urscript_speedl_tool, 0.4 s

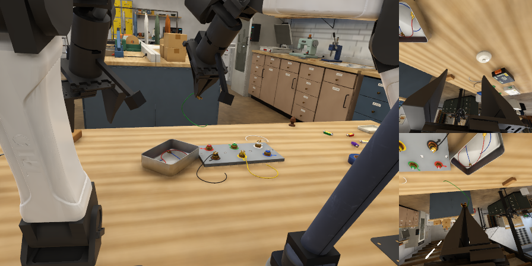R 5 147 670, -36 71 60, -86 0 -51, 2. L -198 181 509, -29 91 31, -69 3 -72, 75. Camera 338, 2 35 94, 100 -6 0

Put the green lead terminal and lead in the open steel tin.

speedl(in_tool([0.035, 0.150, -0.038, -0.02, -0.10, -0.01]), a=5) # right
rq_move(255) # right
speedl(in_tool([0.000, 0.000, 0.000, 0.00, 0.00, 0.00]), a=5) # left
rq_move(0) # left
